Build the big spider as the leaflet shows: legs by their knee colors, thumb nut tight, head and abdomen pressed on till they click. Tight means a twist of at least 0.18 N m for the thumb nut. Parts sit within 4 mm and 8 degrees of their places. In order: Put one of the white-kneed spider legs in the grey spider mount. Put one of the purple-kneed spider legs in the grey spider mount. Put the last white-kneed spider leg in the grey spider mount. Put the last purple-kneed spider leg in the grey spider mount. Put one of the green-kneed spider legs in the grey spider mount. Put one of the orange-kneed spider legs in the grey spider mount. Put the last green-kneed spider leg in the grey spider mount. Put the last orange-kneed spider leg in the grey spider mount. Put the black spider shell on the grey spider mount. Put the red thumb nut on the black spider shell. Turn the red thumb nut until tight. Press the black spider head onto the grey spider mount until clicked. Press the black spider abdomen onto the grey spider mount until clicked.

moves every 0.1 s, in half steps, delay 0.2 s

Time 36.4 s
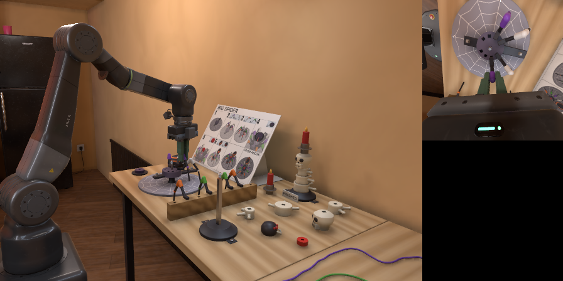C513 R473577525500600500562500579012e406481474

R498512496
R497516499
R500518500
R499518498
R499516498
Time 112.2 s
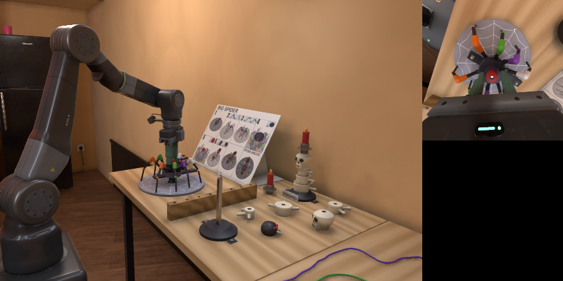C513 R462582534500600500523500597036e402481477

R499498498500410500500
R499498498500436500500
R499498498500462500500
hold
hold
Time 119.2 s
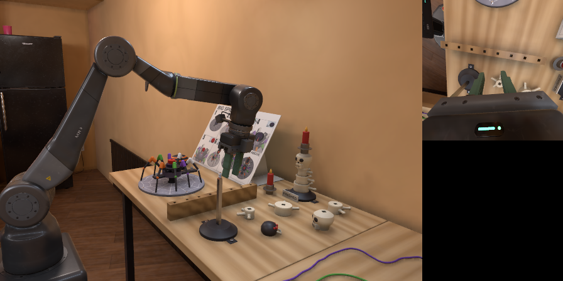C513 R515575473483599504565508576036e434490461

R578532406509460505526
R574538410511460504500
R565544420511462504500
R544540447508470503500
R521532473504480500500
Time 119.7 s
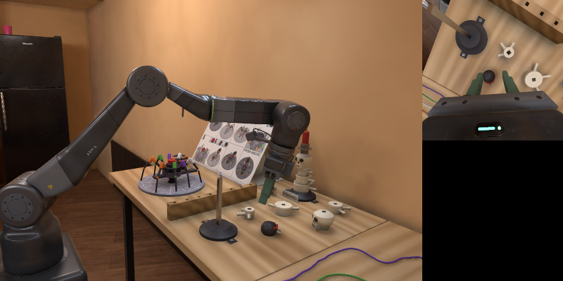C513 R537583448476597505532503595055e457507453

R505518491502490499500
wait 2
R498498501
R498500501
R495510502
R492524506500502500500
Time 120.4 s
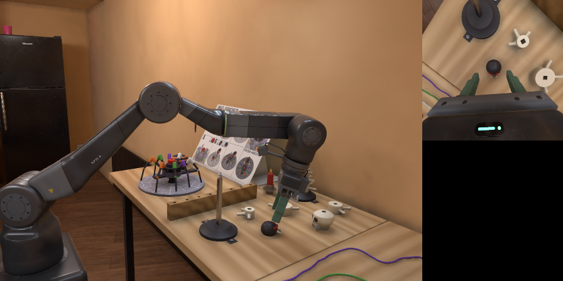C513 R542589443475597505520500598062e465516449

R490538507
R489548505500502500500
R490542502
R492530501499500498460
R494516501499500498460
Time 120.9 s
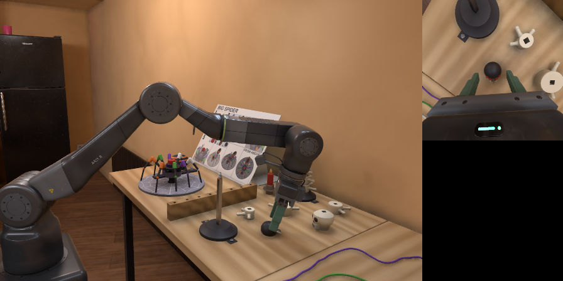C513 R540598444474597506521500598062e466517450

R496504502500500500460
R498498501
hold
hold
hold
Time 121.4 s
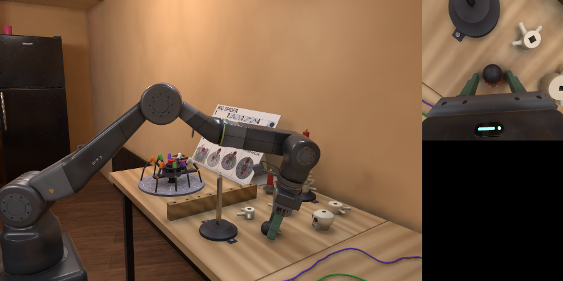C513 R540602444475597506521500598062e466517450

R498498501500500500460
R498498501500500500460
R498498501500500500490
R497494499499500498490
R497480499499500498490
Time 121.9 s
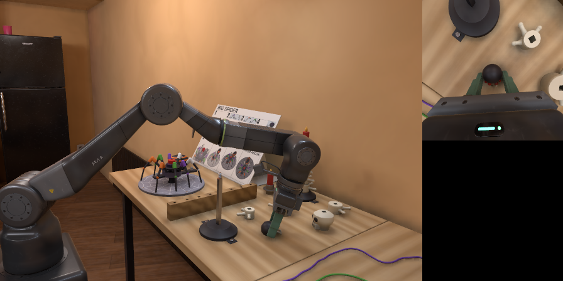C513 R540602444474596506521500598043e466517450

R495464502502496499500
R482458514508470494500
R467456528515442489500
R447454543518426486500
R434456554519418485500
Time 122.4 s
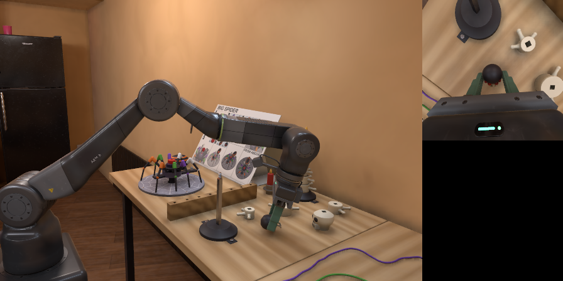C513 R538596445476597506512497599043e463514450

R428458559518416486500
R424460560515416485500
R421462564514414483500
R418462565514414483500
R416464568512414484500
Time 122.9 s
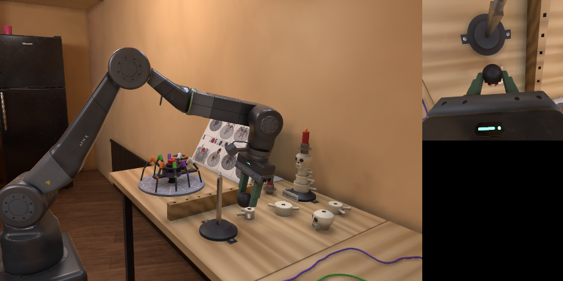C513 R522586459485599507441485579043e443495455

R416466568510414483500
R416468568508414483500
R416470568505414482500
R418472567505414482500
R416472568503416483500
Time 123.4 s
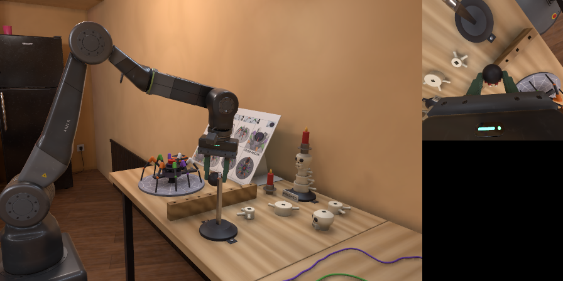C513 R500577477495599509401494510043e418481457

R416474568501416482500
R418478567500414480500
R420482566500414480500
R421486568498414481500
R423488567494414481500
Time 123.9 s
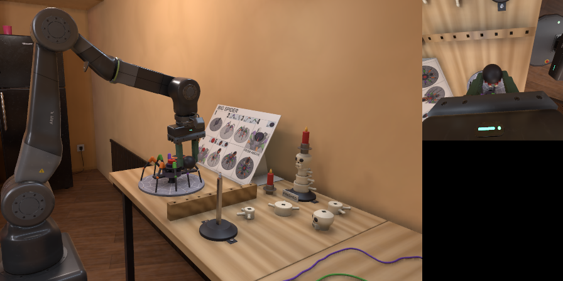C513 R478570495505599510424510436043e397475455

R424494565494416481500
R427502563493416479500
R431510561491416480500
R441526559488416479500
R453542552487422482500
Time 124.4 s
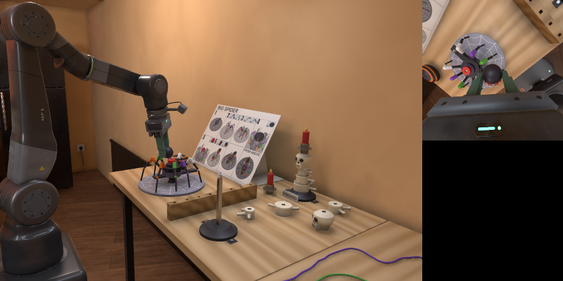C513 R457568513515598512496513401043e385473450

R474560536490442487500
R496570521494466492500
R507562510498484496500
R509544505
R505522502
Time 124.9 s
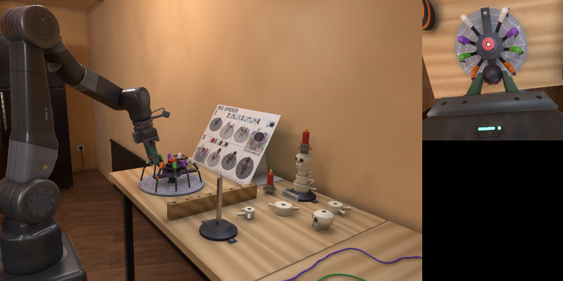C513 R447580524521597513554500416043e386474457

R503506501
hold
hold
R499504498
R499508498
R499512498
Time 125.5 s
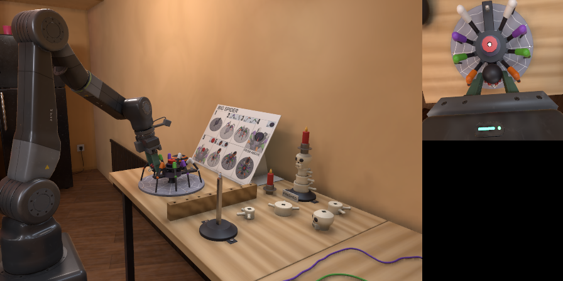C513 R448586525521597514556500417043e388474461

R499512498
R499512498
R502514499
R503514501
R503514501
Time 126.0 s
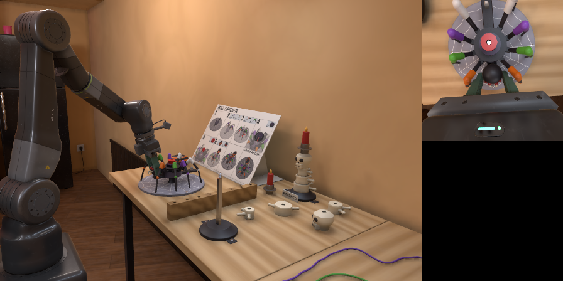C513 R448589525521597514555500417043e389475462

R503514501
R501514502
hold
hold
R503504501
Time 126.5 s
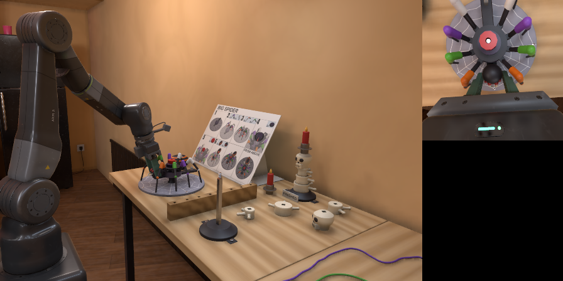C513 R448591525522597514555500417043e390475463

R503502501
R503498501
R503496501
hold
hold
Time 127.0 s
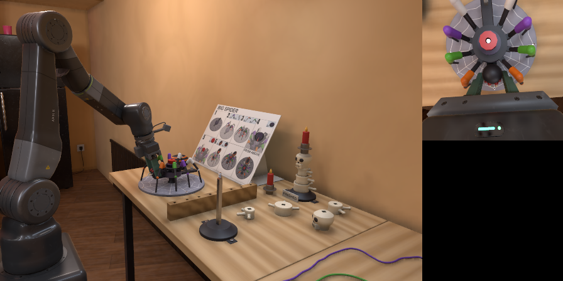C513 R448591525521597514555500417043e389475463

R500500500500500500500
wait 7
R500500500500500500514
R500500500500500500505
hold
hold
hold
hold
R499494498
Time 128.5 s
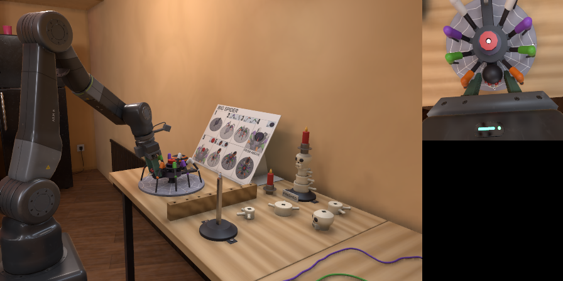C513 R448591525521597514555500417048e390475463

R496478495502500499500
R493456494
R487432490
R484412494
R490396513498502501500
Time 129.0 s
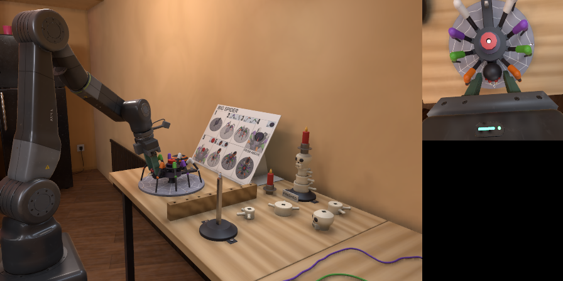C513 R447586525522597515555500417048e387474460

R500396539497504503528
R513424578495506509500
R524460608495508513500
R533496623493510514500
R533520623493510514500
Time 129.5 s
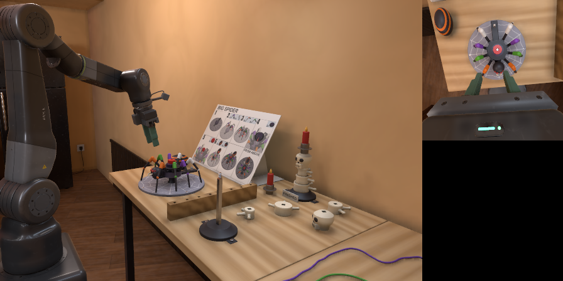C513 R446562532519597513553500415048e384473455

R533536619495510513500
R534544614496510511500
R533550612494510511500
R532556611494510511500
R530560602495508509500
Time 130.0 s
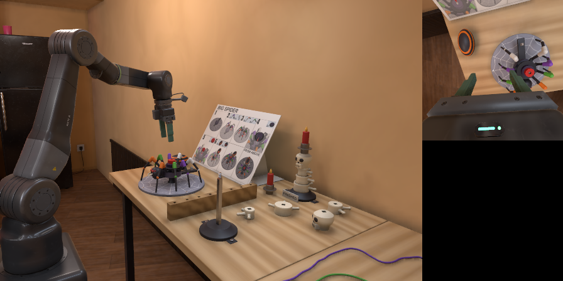C513 R455567565508600505545501411076e399485488

R527560589497506508500
R518548560500504504500
R512532532
R503512512
hold
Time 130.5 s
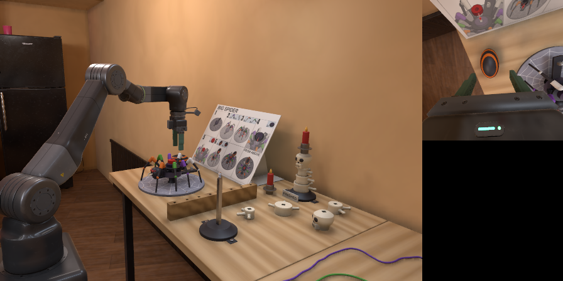C513 R462583590500600499539499408076e411507515

hold
R501500497
R501516497500502500500
R500534496500504500500
R500548496500506500500
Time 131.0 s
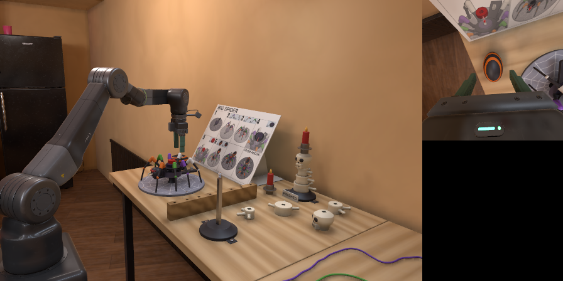C513 R463585592500600500539500408076e411508516

R500554496
R498550496
R498538496500500500460
R499520498500500500460
R499506498500500500460
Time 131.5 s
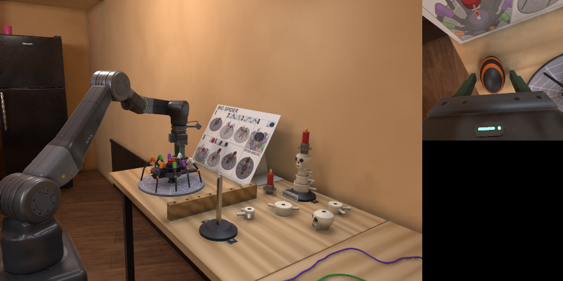C513 R463598592500600500536500407076e412511518

hold
hold
R501498497502500499460
R501496497500500500490
R498482496500500500490
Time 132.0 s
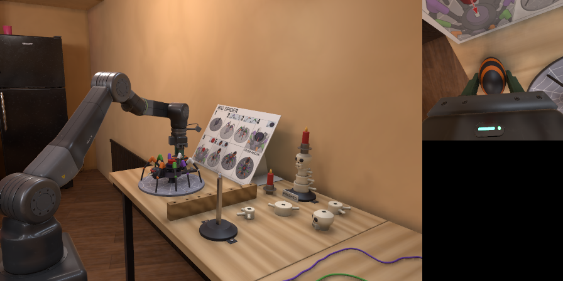C513 R463600592500600500536500407058e413512519

R500466496500500500490
R504436485
R509418467500498500500
R520410443500494500500
R528418420500490500500
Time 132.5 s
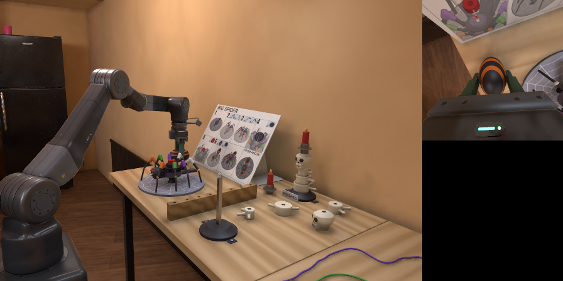C513 R463591590500600500536500407058e412509517

R533430407500486500500
R534442399500484500500
R536456394498484501500
R537470391498484501500
R537496396500486500500
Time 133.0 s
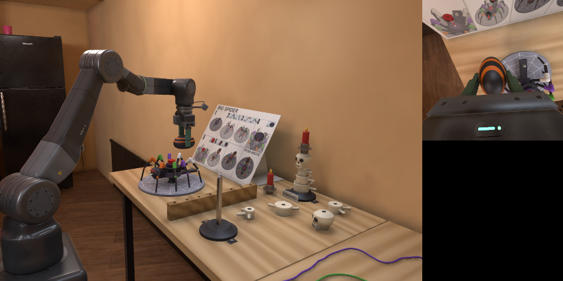C513 R471572567500600500547500411058e412495500

R533524407500488500500
R520550441
R507562477
R500554496
R497538499
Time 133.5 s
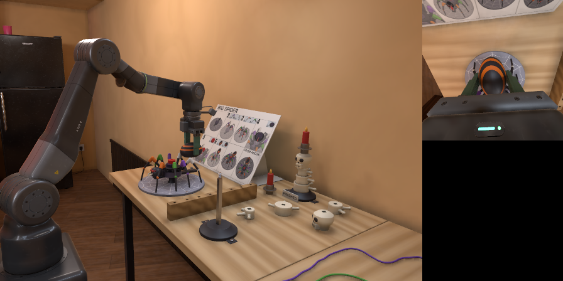C513 R480577546500600500555500416058e413488487

R497518499
hold
hold
R499504498
R500510500498502501500
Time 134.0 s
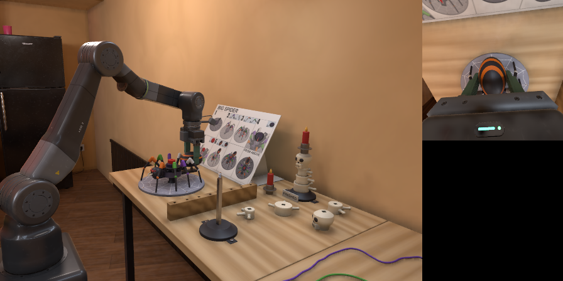C513 R480585546500600500555500416058e415490489

R500512500
R499510498
R498510496
R499512498
R499512498
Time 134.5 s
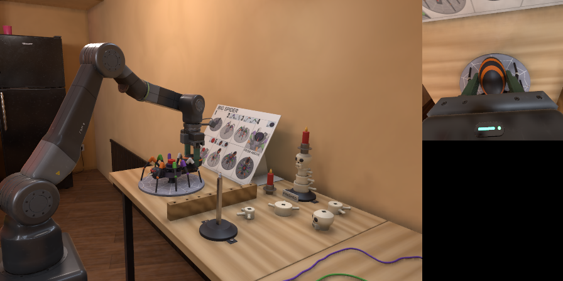C513 R480587546500600499554499416058e416491491

R499510498
R499508498
R499508498
hold
hold
R499504498
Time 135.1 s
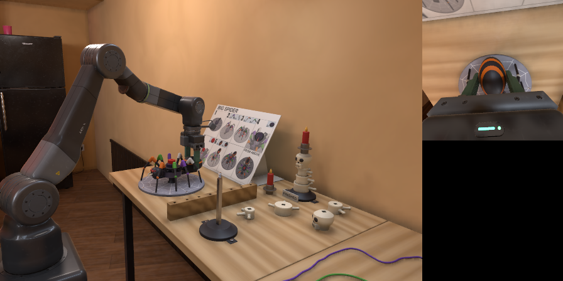C513 R480589546500600499554499416058e417492491

R499500498
R499498498
R499494498
hold
hold
R499498498
hold
hold
hold
R499498498500500500515
R499498498500500500508
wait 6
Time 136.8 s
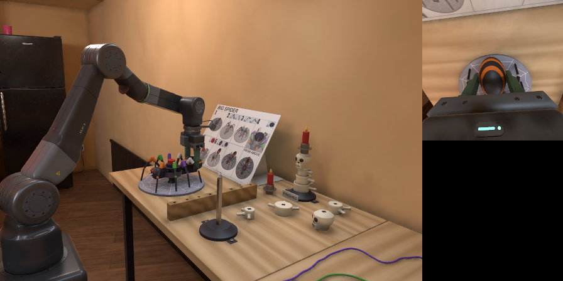C513 R480589546500600499554499416064e416492491

R499492498
R499478498
R498458496
R497436497
R495416494504504498500
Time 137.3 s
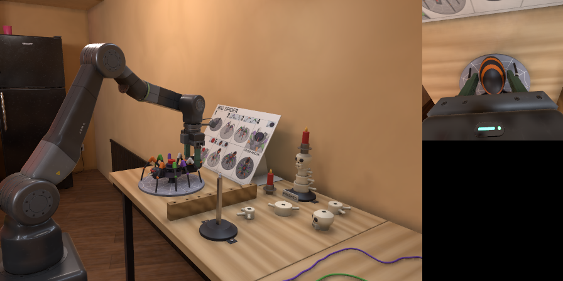C513 R480586546500600499554499416066e416491491

R487402486506512495500
R478402470516526491500
R466416458527546486500
R459434448537560484500
R455452443539562485500
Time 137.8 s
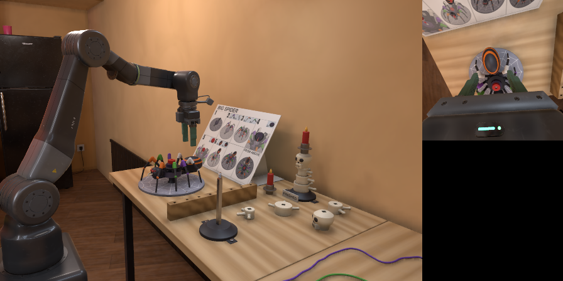C513 R477563542505600507542504409066e408484480

R458468446534552489500
R468480457524532494500
R480488474513516499500
R491496489
hold
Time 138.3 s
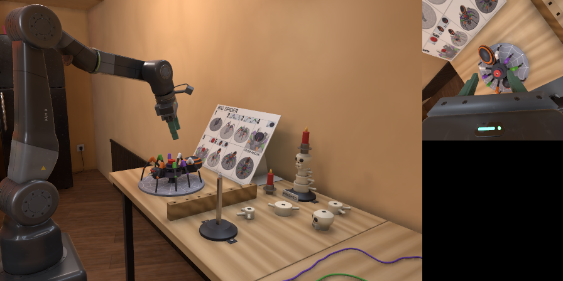C513 R467553529523593529501530405066e388473454

hold
hold
hold
hold
hold
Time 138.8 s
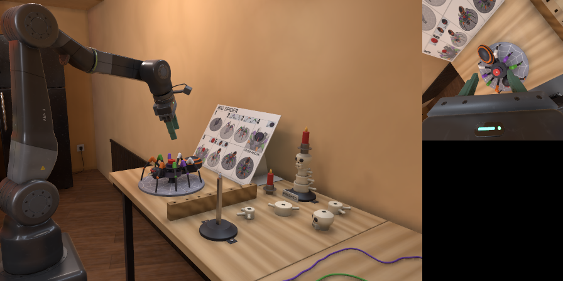C513 R466553529523593530500530405066e386473452

hold
hold
hold
hold
hold
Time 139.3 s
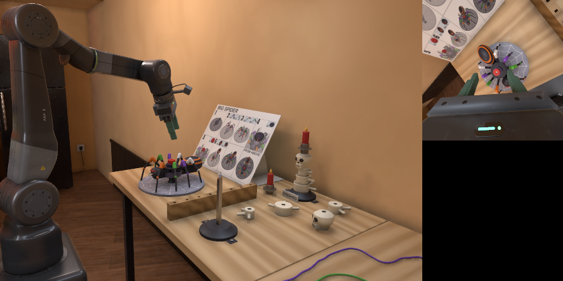C513 R466553529523593530500530405066e386473452

done
